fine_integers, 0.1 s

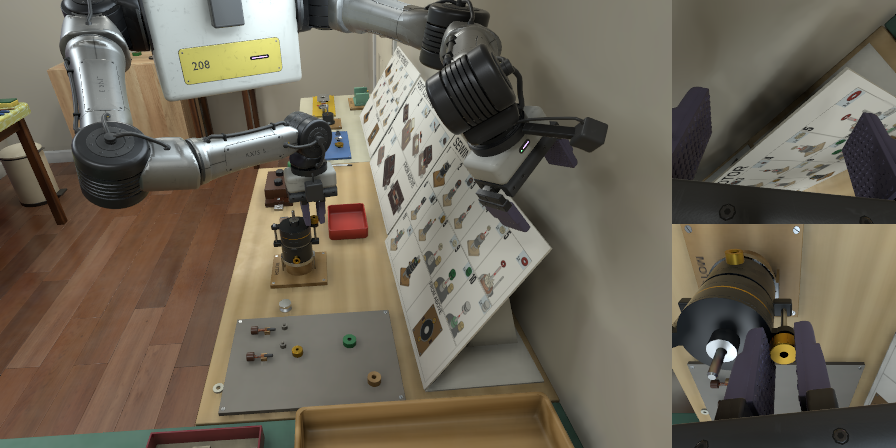R 325 71 940, 0 0 -100, 16 99 0, 18. L 702 253 1131, 11 60 -79, 21 -79 -57, 94. Base. Camera 1088 -167 1415, -79 30 -53, 38 92 -5
32451,7124,94001,2502,31292,9,1762,70170,25331,113111,-24861,-2232,-2316,9400,0,0,0

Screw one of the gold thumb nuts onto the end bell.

32435,7209,93907,10392,29640,132,37,70163,25354,113115,-24852,-2229,-2311,9400,-17,11,-2
